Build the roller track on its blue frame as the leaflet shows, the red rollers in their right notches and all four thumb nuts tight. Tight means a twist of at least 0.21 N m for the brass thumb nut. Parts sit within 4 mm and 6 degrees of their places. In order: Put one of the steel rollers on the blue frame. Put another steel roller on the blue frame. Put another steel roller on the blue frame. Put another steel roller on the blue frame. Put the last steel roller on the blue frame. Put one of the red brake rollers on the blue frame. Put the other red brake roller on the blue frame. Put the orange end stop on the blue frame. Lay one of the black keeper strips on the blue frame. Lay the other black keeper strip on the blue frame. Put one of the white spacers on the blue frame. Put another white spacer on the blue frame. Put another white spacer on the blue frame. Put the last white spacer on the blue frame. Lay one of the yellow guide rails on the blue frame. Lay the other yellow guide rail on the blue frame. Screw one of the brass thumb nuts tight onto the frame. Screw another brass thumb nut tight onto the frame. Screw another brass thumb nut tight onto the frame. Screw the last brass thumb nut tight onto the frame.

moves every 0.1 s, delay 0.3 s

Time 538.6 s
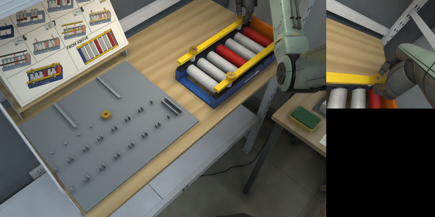C553 R575681496500600500475500597013t518534648i520578650m508554576r487552568e587642384

R502500500t500493500i499506500m500500502r500498505
R501500500500501500500t499493500i499507500m500499509r500499506
Rt499496500i500504500m500499510r500499506
Ri500499500m500499508r500499506
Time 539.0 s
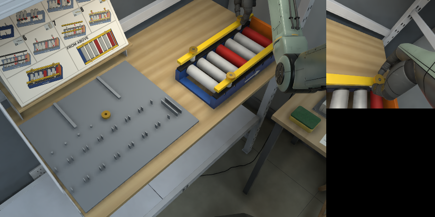C553 R574682496500600500474500597015t521533648i520580650m508554576r487551568e586642384

R500499499t499501500i500498500m500500505r500499505
R499498499r500499504
R499498500m500500503
R499493500
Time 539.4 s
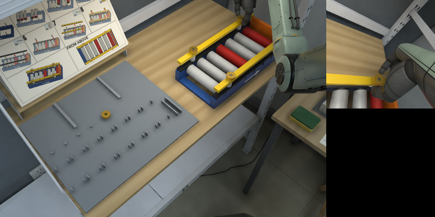C553 R574681496500600500475500597022t520527648i520585650m508552586r487549577e587642384

R500484500500499500500
R496477497
R486476489499498500500
R474482479499497500500
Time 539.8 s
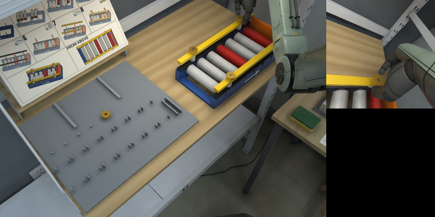C553 R574679496500600500475500597021t519528648i520584650m508552589r487549579e586642384

R464493471500497500500
R458501466500496500500
R456504465499496500500
R457505466499496500500
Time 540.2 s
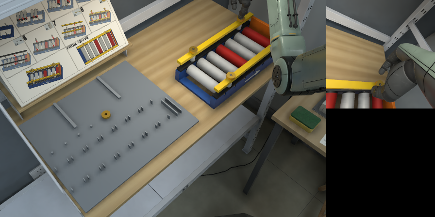C553 R566670490500600501472499596021t519528648i520584650m508552590r487549579e584643383

R457506466499496500500
R457505465499496500500
R457505465499496500500
R457505465499496501500
